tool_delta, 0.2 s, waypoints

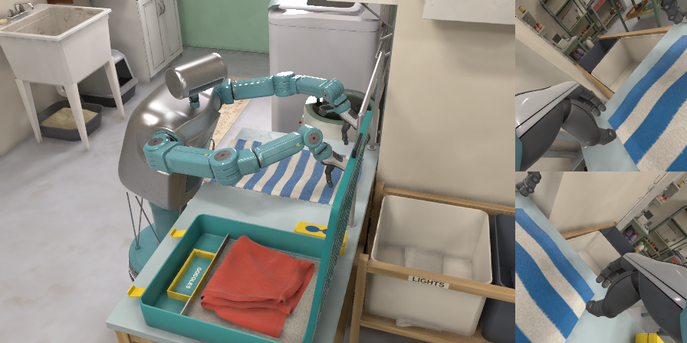R 240 1015 1355, 0 100 0, 99 0 -15, 40, tips 15 19 124, 21 74 125, 4 74 125. L 328 1016 1613, -1 100 0, -87 -1 48, 40, tips 15 -20 125, 21 -74 125, 4 -74 125. Base. Camera 1893, -2 57 82, 100 4 0

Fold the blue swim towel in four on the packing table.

R499517509500500500501t500500500i500499500m500499500 L497482510501500500501t500500500i500500500m500500500 B499500500
